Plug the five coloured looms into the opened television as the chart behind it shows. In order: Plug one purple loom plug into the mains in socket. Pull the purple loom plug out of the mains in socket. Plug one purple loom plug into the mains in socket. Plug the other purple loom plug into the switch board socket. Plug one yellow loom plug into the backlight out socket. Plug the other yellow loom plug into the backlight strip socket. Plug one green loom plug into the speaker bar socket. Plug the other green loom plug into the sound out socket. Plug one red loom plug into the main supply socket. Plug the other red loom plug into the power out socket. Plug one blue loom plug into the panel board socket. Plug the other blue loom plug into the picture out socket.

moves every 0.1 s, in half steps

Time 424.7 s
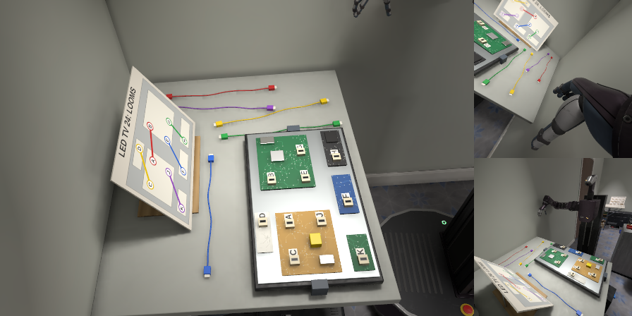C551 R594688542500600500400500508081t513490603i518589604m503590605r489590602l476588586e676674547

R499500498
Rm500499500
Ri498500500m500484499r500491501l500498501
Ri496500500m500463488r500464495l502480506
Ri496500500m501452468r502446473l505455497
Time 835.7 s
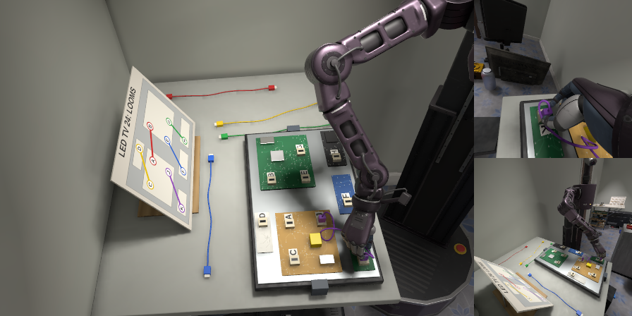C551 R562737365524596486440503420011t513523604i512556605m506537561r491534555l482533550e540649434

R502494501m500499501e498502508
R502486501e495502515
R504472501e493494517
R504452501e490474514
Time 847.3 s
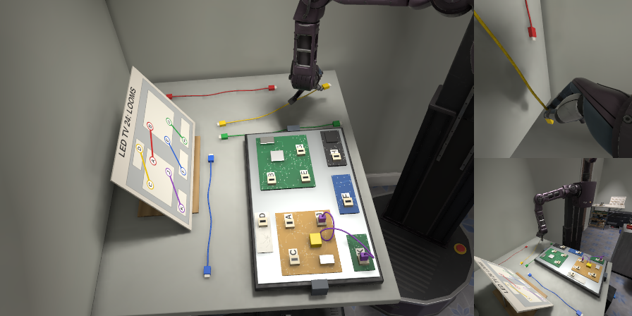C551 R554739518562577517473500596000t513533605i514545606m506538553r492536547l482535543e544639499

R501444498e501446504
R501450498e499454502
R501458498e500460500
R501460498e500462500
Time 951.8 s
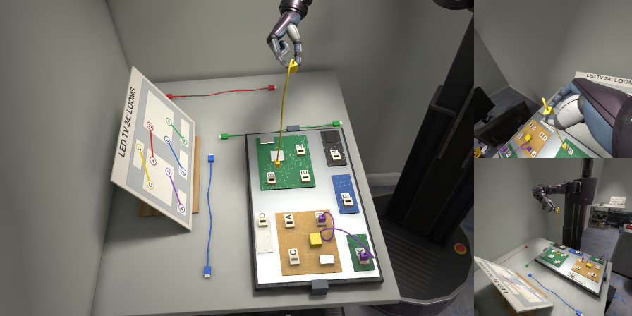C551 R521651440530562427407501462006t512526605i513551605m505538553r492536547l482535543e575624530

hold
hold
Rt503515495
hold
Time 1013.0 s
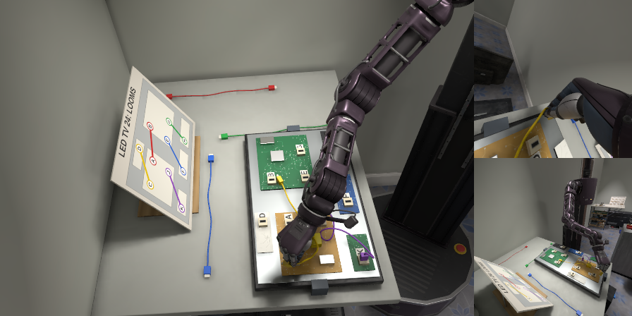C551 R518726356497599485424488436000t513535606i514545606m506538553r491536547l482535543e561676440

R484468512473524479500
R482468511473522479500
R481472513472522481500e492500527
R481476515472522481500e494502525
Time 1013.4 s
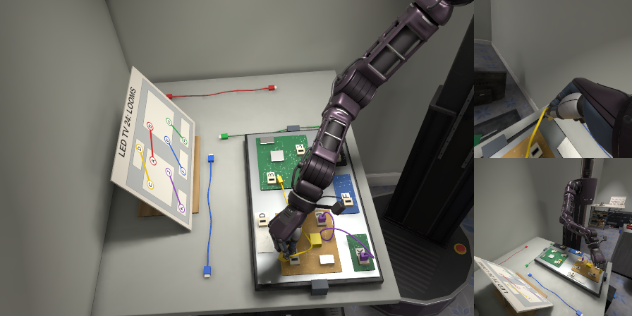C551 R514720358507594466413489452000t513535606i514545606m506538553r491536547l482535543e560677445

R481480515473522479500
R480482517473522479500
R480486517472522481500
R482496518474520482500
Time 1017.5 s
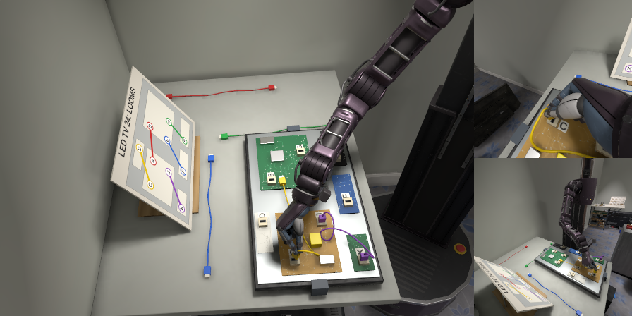C551 R521732366524573436403516482000t513535606i514545606m506538553r491536547l482535543e571687453

R500502500500496500500e486492506
R500504500499490498500
R498506501499482496500
R495508503500478494500
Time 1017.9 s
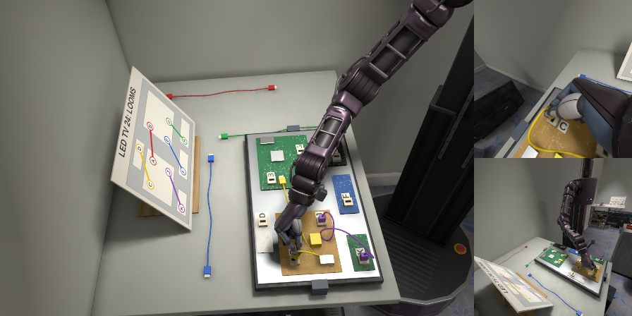C551 R520733366531572438405517473000t513535606i514545606m506538553r491536547l482535543e567684454

R496508501499480496500
R498504499499486498500
R500502500501492498500
hold
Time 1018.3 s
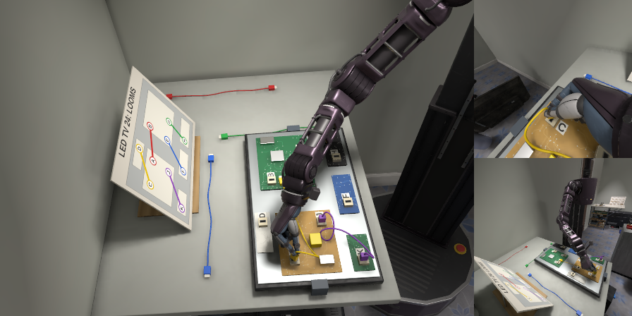C551 R519734366538572441408520465000t513535606i514545606m506538553r491536547l482535543e562681453

hold
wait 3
R504500501
R506502502
R504504501
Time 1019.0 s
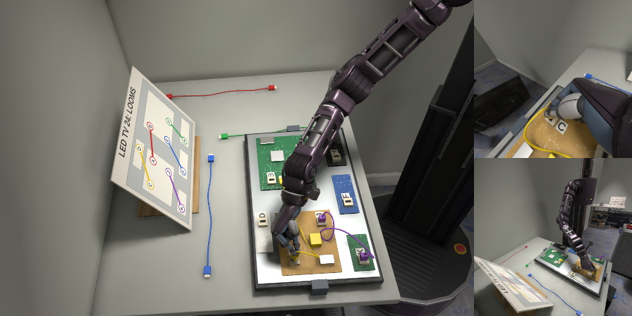C551 R520735366538572441408520465000t513535606i514545606m506538553r491536547l482535543e562681453

R504506499
R504508499
R504510499
hold
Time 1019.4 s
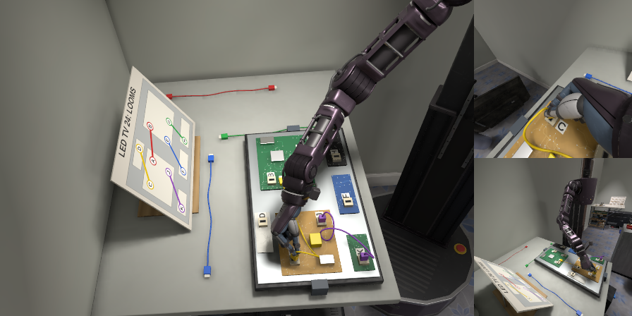C551 R520735366537571441408519465000t513535606i514545606m506538553r491536547l482535543e562681453

R504510499
hold
R506510500
R506510500
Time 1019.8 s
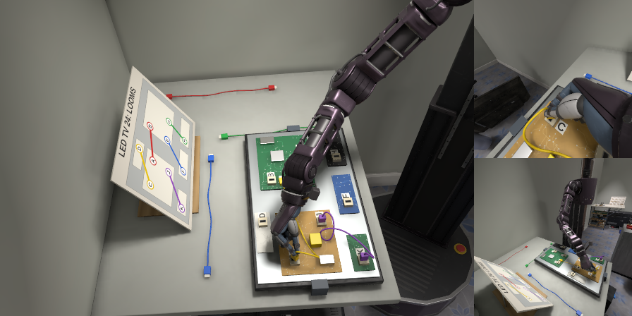C551 R519735366537571441408519465000t513535606i514545606m506538553r491536547l482535543e562681453

hold
hold
R506510500498504499500
R506510500494510500500
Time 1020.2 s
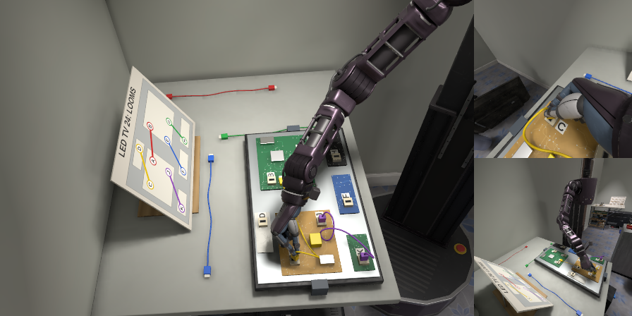C551 R519735366537571440408518466000t513535606i514545606m506538553r491536547l482535543e563681453

R508510500489518503500
R510510501484526506500
R510510501479530508500
R511508499477532508500
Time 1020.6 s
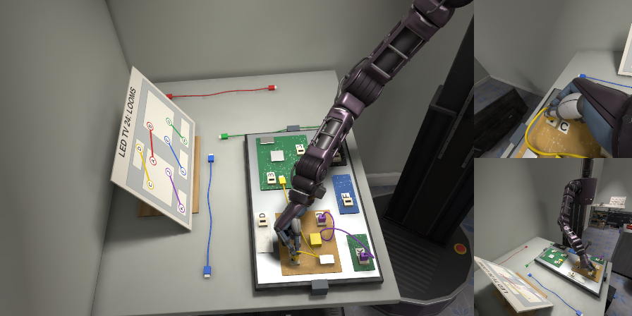C551 R520735366523564427403512479000t513535606i514545606m506538553r491536547l482535543e571687455

R511508499477532506500
R508508500479530506500
R506506500484524506500
R506506500491516503500
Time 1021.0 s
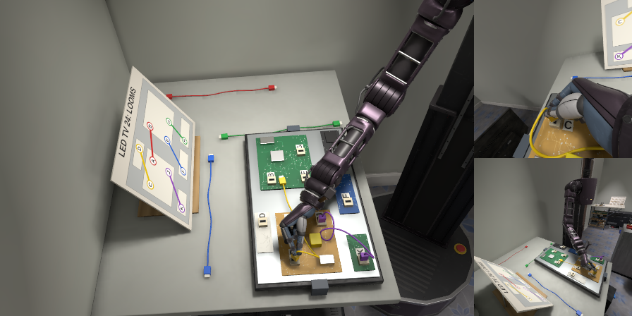C551 R520735366505553415400506498000t513535606i514545606m506538553r491536547l482535543e585693452

R504506499496508501500
hold
R502506499500502500500
hold
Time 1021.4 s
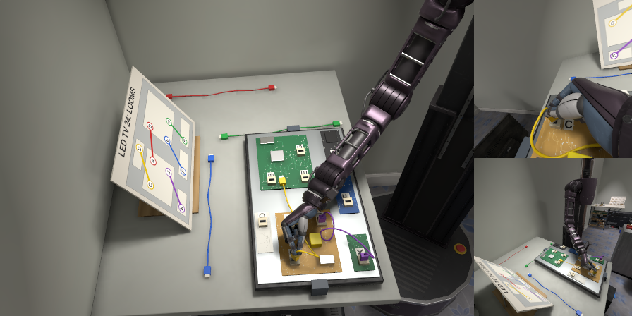C551 R520735366502551414400505501000t513535606i514545606m506538553r491536547l482535543e588694450

hold
hold
hold
Ri504478490m499499502
Rm499500504
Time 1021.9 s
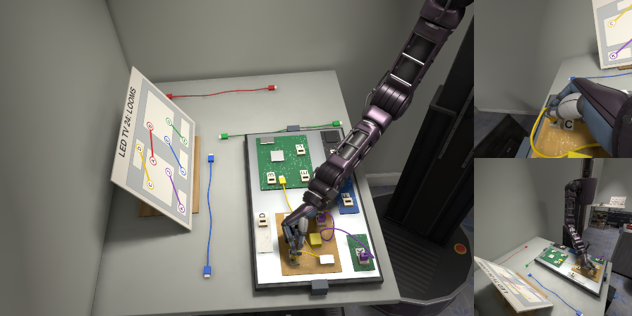C551 R521735366501551414400505502000t513535606i514545606m505538553r491536547l482535543e588694450

hold
Rm500500504
hold
Rm500499502
Rm500499502
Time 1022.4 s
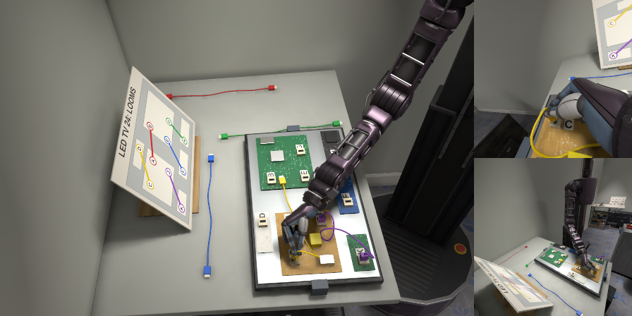C551 R521735366501551414400505502000t513535606i514545606m505536559r491536547l482535543e588694450

hold
Rm500499502
Rm500499502
Rm500499502
Rm500499502
Rm500499502
Rm500499502
Rm500500503
Rm500500503
hold
Rm500499502
Rm500499502
hold
Rm500499502
Rm500499502
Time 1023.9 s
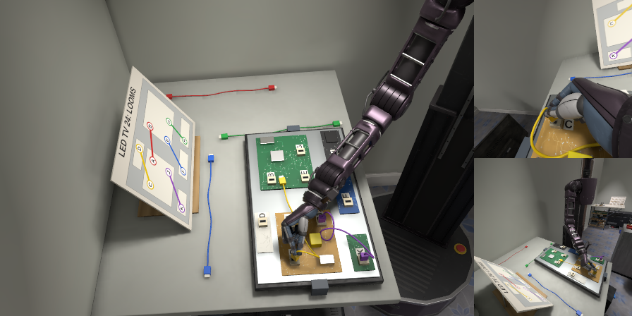C551 R521735366501551414400505502000t514535606i514545606m505533568r491536547l482535543e588694450

hold
Rm500499502
hold
Rm500499502
Rm500498501
Rm500502505
hold
Rm500502505
Rm500502504
hold
Rm500501503
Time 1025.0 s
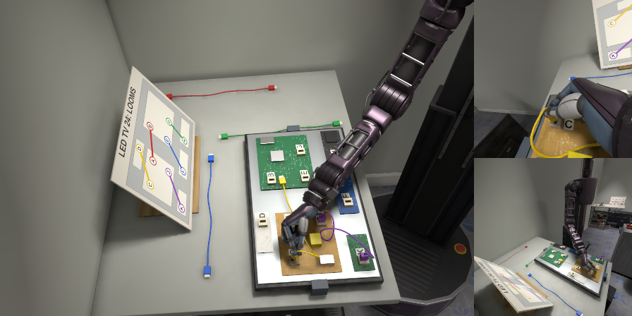C551 R521735366501551414400505502000t514535606i514545606m505535573r491536547l482535543e588694450

Rm500500503
hold
hold
Rm500500503
hold
hold
Rm500500503
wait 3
Rm500503505
hold
hold
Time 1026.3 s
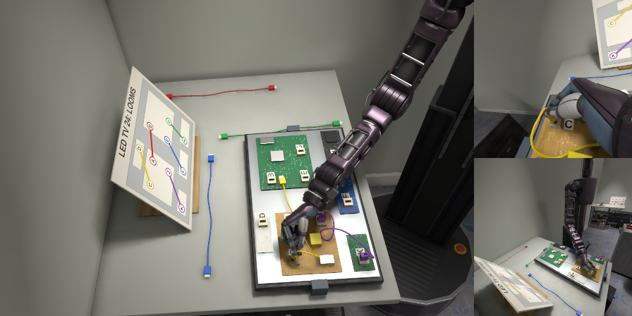C551 R521735366501551414400505502000t514535606i514545606m505535579r491536547l482535543e588694450

Rm500504505
hold
hold
Rm499504505
hold
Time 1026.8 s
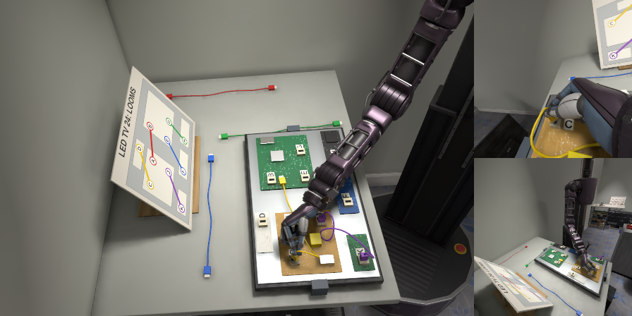C551 R521735366501551414400505502000t514535606i514545606m505537581r491536547l482535543e588694450

hold
Rm500498501
Rm499504504
Rm499504504
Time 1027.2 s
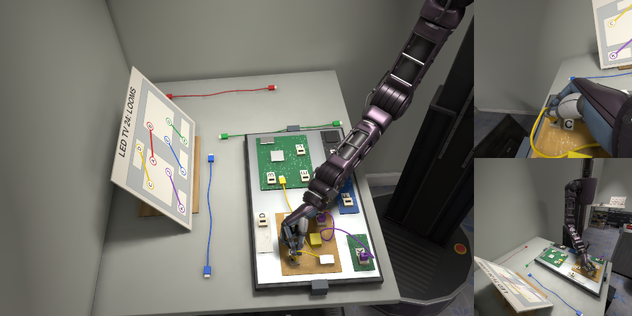C551 R521735366501551414400505502000t514535606i514545606m504540585r491536547l482535543e588694450

Rm499505504
Rm500503503
Rm500501503
Rm500501502
Rm500501502
Rm500501502
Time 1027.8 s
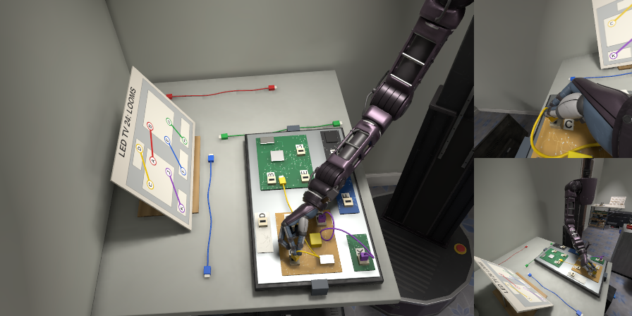C551 R521735366501551414400505502000t514535606i514545606m503546593r491536547l482535543e588694450

hold
Rm500501502
Rm500501502
hold
Rm500496500
Rm500496500
hold
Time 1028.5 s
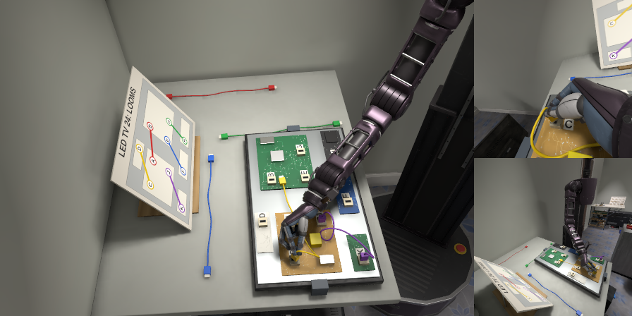C551 R521735366501551414400505502000t514535606i514545606m503543594r491536547l482535543e588694450

Rm501496500
Rm501496500
hold
Rm500496499
Rm500495497
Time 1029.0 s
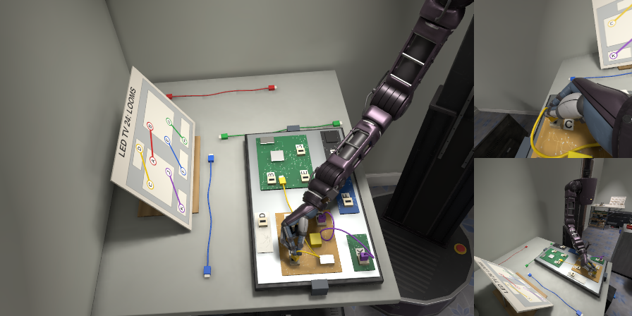C551 R521735366501551414400505502000t514535606i514545606m505540595r491536547l482535543e588694450

hold
R502504499m500495496
Rm500495497
hold
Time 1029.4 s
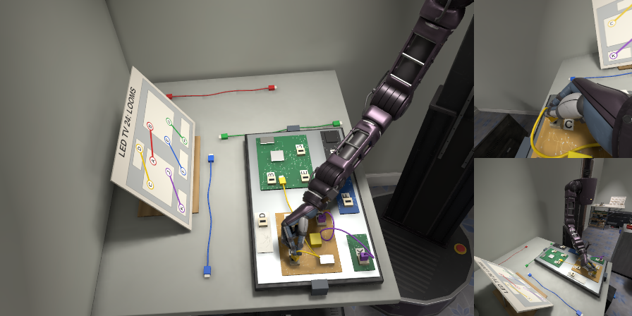C551 R521735366501551414400505502000t514535606i514545606m504536593r491536547l482535543e588694450

hold
Re490496505
Re482494511
Re476494516
